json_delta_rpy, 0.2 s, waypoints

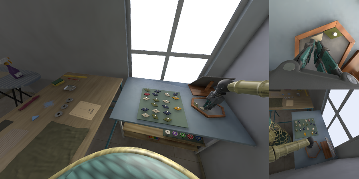R 815 -299 56, 0 0 -100, 93 38 1, 10. Camera 125 37 670, 67 33 -67, 45 -89 0

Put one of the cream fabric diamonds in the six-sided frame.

{"arm": {"position": {"x": 0.3, "y": -0.5, "z": -8.5}, "grip": 0.00}}
